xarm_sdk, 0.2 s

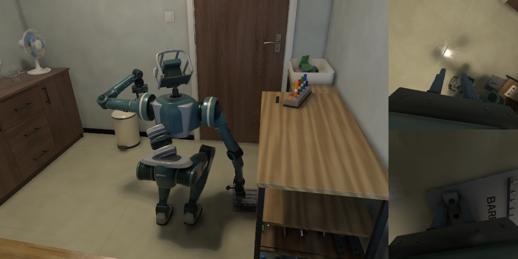R 151 -379 21, -1 2 -100, 99 16 0, 30. L 302 381 738, 8 3 -100, 34 -94 0, 36. Base. Camera -1476 -600 1486, 85 28 -45, 29 -96 -5
right.set_servo_cartesian([151.2, -378.9, 21.2, -179.8, -0.9, 99.3])
right.set_gripper_position(235)
left.set_servo_cartesian([301.6, 380.8, 737.7, 179.8, -5.0, 20.0])
left.set_gripper_position(280)
base.move(0.0, 0.0, 0.0)

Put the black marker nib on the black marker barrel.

right.set_servo_cartesian([151.5, -385.3, 21.5, -179.7, 0.1, 97.5])
right.set_gripper_position(3)
left.set_servo_cartesian([301.7, 381.3, 737.2, 179.8, -5.0, 20.0])
base.move(-4.0, -10.5, 0.0)
